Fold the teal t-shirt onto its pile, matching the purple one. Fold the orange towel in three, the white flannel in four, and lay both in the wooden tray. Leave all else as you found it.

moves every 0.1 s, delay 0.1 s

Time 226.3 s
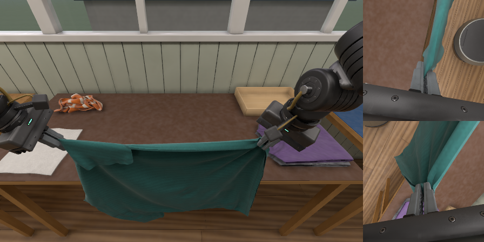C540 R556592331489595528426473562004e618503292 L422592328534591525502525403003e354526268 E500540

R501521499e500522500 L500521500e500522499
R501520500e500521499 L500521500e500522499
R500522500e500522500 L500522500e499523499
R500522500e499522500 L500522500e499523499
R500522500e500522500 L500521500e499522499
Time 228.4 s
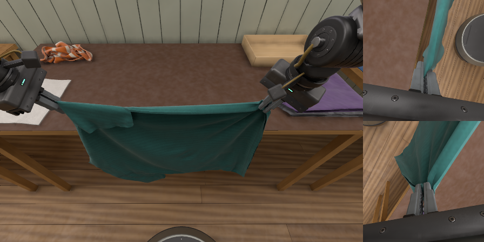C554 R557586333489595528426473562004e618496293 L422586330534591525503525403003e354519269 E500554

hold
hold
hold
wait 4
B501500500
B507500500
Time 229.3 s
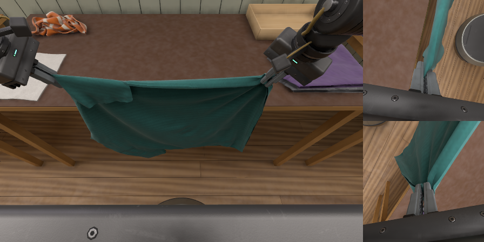C557 R557585333489595528426473562004e618495294 L422585331534591525503525403003e354518270 E500557

B517500500
B529500500
B540500500
B549500500
B555500500
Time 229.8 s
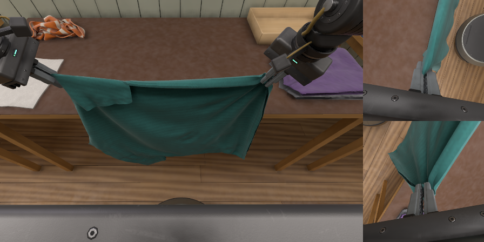C557 R557584333489595529426473562004e618495297 L422584331534591525503525403003e354518273 E500557

B561500500
B563500500
B565500500
B562500500
B558500500
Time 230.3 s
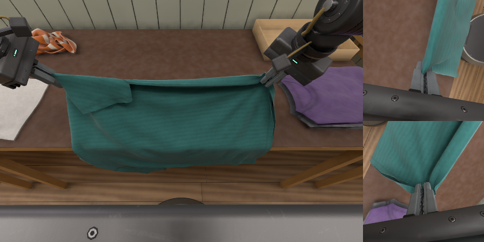C557 R557585333489595528426473562004e618495296 L422585331534591524503525403003e354518273 E500557

B553500500
B544500500
B535500500
B523500500
B512500500
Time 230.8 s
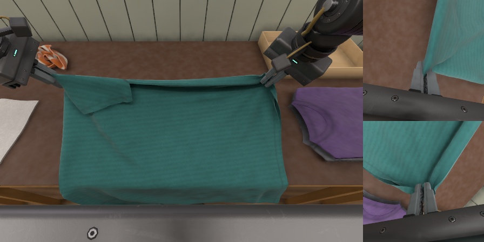C558 R557585333489595528426473562004e618495293 L422585331534591524503525403003e354518270 E500557

hold
hold
hold
hold
hold
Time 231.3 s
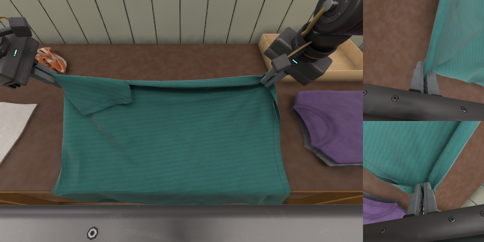C557 R557584333489595529426473562004e618495294 L422585331534591525503525403003e354518270 E500557

hold
R500506503 L500506503
R500513508 L500514508e500509509
R500522516 L500522515e501515515
R500527521 L499527520
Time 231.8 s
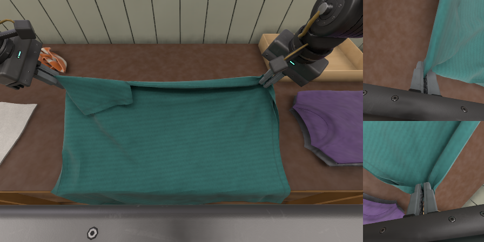C557 R556588336489595528426473562004e617498298 L422588333534591524503525403003e354522274 E500557

R500528522 L499528522
R501527522 L500526522
R500525522 L500524522
R500523523 L500523523
R500521525e498525517 L499522524
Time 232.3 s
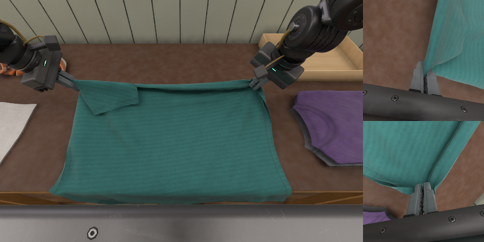C557 R556602347489595528426473562004e614509308 L422602344534591524502525403003e358527283 E500557

R500520526 L499520525
R501518526 L500517525501499500500
R500516526 L501515526
R500513526502500499500 L500513526503499501500e512502517
R500512528504500499500 L499512528504500502500
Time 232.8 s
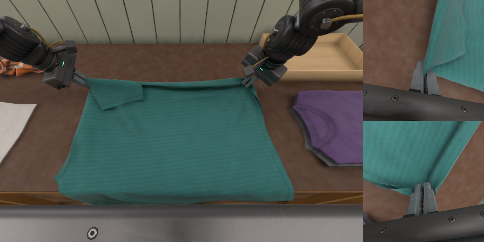C557 R556611360489595528426473562004e612518315 L422611357534591525503525403003e363530293 E500557

R500510530505501500500 L499510529506500503500
R500510530506502500500 L499510531507499504500
R500509531506502500500 L499509532508499505500
R500508533506502500500 L499508533508500505500
R500507534506501500500 L499507533507500504500
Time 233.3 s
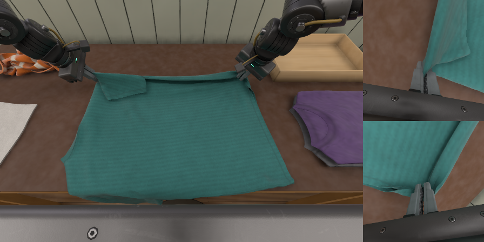C557 R556617376490593536428468561004e607525320 L421617373527590534501535406003e370532302 E500557

R499506534506501500500 L500506534507499504500
R500504531505502500500 L500504532507499504500
R500502528505502500500 L500502528506500504500
R500501521504501500500 L499501521505500502500
R500500515503500500500 L499500515503500502500
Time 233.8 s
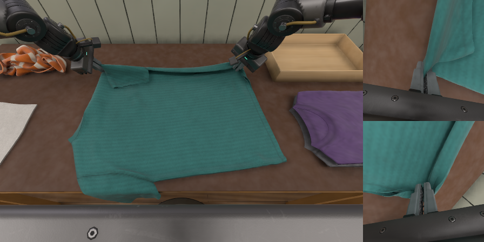C557 R555620392491589544430463560004e602530323 L421620389521587544499545411003e377535309 E500557

R500500507 L500500508502499501500
hold
R500500500 L500500499
R500499500
hold
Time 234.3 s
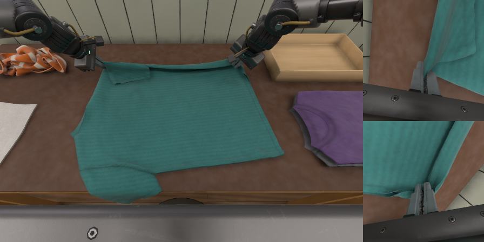C557 R555620394491588546430462560004e601531324 L420620392520587546499547412003e378536310 E500557

hold
hold
hold
hold
hold
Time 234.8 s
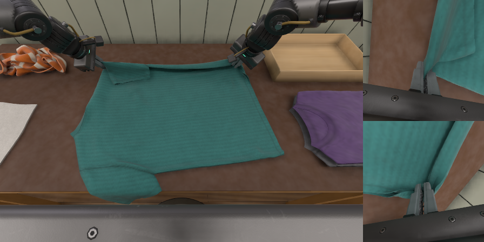C557 R555620394491588546430462560004e601530324 L420620391520587546499547412003e378535310 E500557

hold
hold
hold
hold
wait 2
R498495499 L497492502499500502500
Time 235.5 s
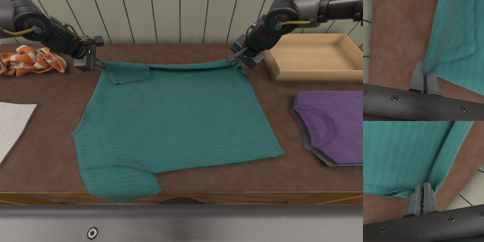C557 R555620394491588546430462560004e601530324 L420620391520587546499547412003e378535310 E500557

R495489498499500501500 L494485505498499505500
R491483497498500502500 L492476507497497508500
R489480496497499503500 L490471508497495510500
R488479496497499503500 L489467508496495511500
R487479495497499502500 L488467507496496511500e524480508
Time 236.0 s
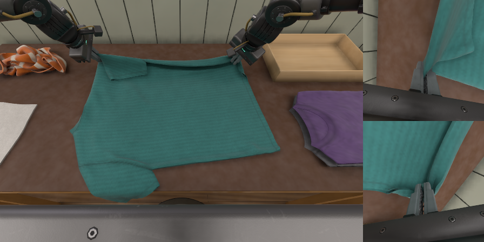C557 R552612393488589543430462561004e600526323 L417610394508590542498543410003e386526313 E500557

R486479496497499502500e492485498 L488467505496496511500
R486479496497499502500e492486498 L488468502496496510500
R486479497e491486498 L489466502496497509500
R486480497 L490466501497498508500
R486481498 L491466500497498507500
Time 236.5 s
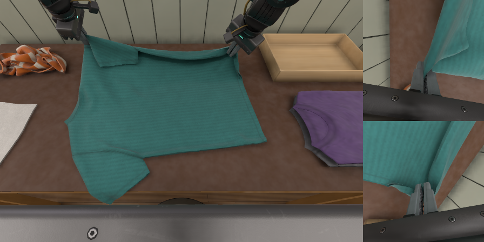C557 R545602391485591539431462562004e596518322 L411592396490593535497535406003e397515315 E500557

R485481498 L490467499497498507500
R486483498 L490470499498499506500
R487485499 L492473500498499505500
R491490499 L494480499498499504500
R493493499 L497485499499499503500
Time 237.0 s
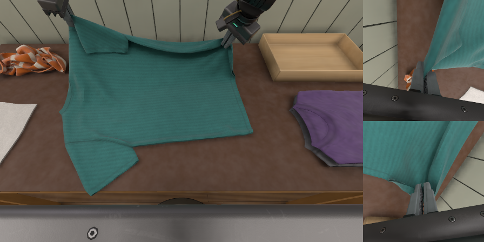C557 R538594390485591539431462562004e592514322 L406578396481593532496531405003e404509315 E500557

hold
L499497500
R500499500
hold
hold
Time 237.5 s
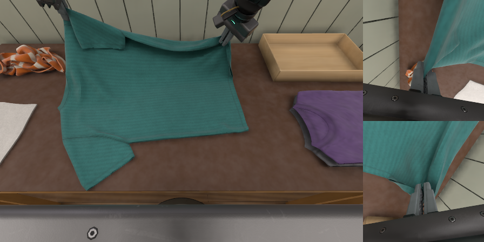C557 R536592390485591539431462561004e590513321 L405574396478593530496530405003e407507315 E500557

hold
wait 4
R498502503 L498503504
R497504508 L495508508501500500500
R495507513 L492513513502501501500
R495510515 L490517515502501501500
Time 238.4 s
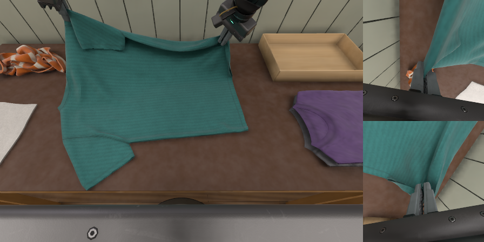C557 R535593393485591539431462562004e588515323 L404577399478592531495531405003e407510317 E500557

R495511515 L490517516503500500500
R497511515 L492518516503500500500
R497511515 L494517515503500500500
R498511515 L496518515503500501500e501520509
R500512514501500500500 L498518514503500501500
